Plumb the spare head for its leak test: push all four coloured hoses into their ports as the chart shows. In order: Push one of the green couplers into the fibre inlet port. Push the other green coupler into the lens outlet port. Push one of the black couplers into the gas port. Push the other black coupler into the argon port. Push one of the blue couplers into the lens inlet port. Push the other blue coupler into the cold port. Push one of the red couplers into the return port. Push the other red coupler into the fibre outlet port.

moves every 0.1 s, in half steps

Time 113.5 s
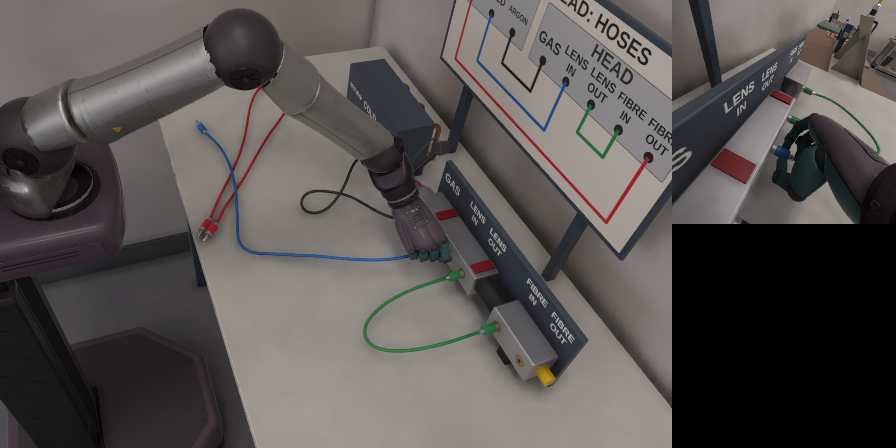C547 R565706424531594515544500410003t519533607i519558608m507545562r490544555l478542551e478597412

hold
hold
hold
R494498497t500510495i501491495
R496498500t499500500i500499500
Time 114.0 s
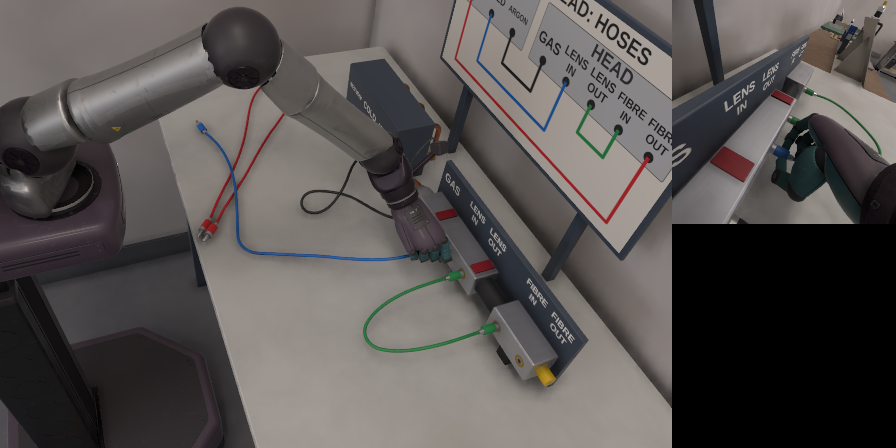C547 R565706424531594516546500411004t520533607i519558608m507545562r490544555l478542551e477596411

Rt500498500i500502500
R498500500t500496501i500504499
Rt499492500i499509499m500499503r500499502l500499501
Rt498492500i498509499m500499507r500497504l501498505
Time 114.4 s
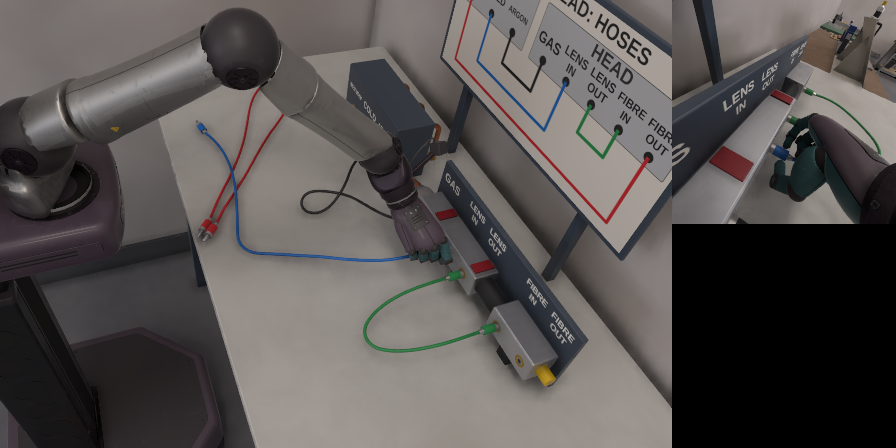C547 R565706424531594515545500411014t519526608i518565608m507544564r490543557l478541551e477597411

Rt498498499i498505500m500498507r500498504l500499504
R498498500m499500506r500499507l501498504
Ri500499500m499500505r500499505l501499504
Rt500501499r500499505l501500504
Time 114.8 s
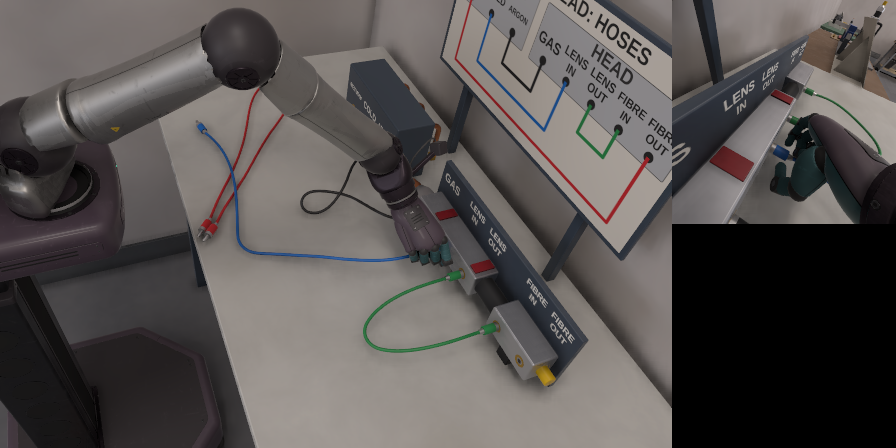C547 R565706424531594515545500411015t517526607i517568608m506543573r490540564l479539557e477597411

Rm500500502r500500502
R496494498r500500502
R485476492r500500501l500500501
R471454489500498500500
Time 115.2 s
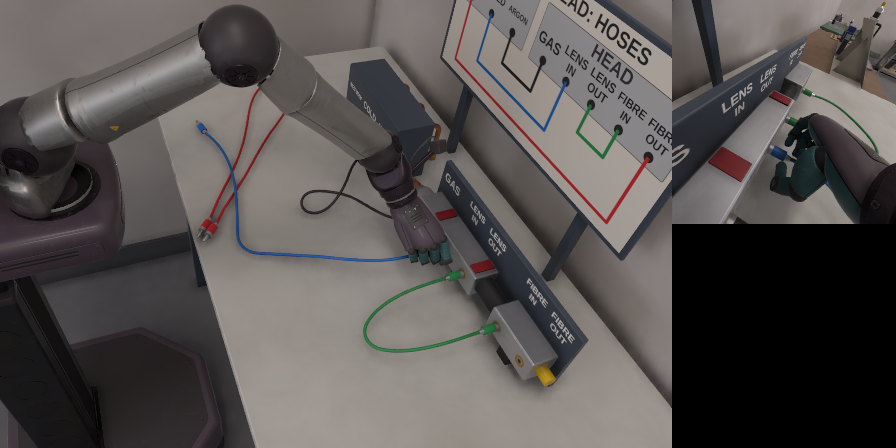C547 R563704423531594515546500411015t517526606i517568608m506543574r490540566l479539559e477595411

R446436498502492498500
R422430515502484496500
R405444540503472494500
R396462561505464494500
